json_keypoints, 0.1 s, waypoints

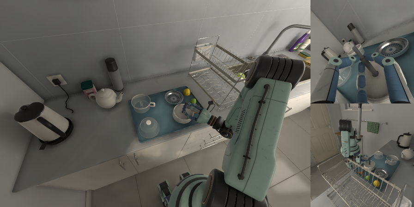R 393 -133 112, 83 56 -1, 23 -37 -90, 14, tips 0 -14 144, 16 8 146, -12 5 144. Base. Camera 45 185 675, 60 -21 -77, -33 -95 0
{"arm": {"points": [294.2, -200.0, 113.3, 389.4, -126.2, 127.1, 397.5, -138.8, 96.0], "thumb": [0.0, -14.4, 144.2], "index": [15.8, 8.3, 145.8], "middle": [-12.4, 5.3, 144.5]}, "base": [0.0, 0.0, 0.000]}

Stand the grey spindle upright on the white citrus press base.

{"arm": {"points": [293.8, -199.4, 109.6, 390.9, -128.5, 117.5, 395.9, -136.4, 98.8], "thumb": [1.0, -10.5, 142.3], "index": [3.8, 1.2, 139.8], "middle": [-4.7, 5.7, 141.0]}, "base": [-0.1, 0.2, 0.000]}
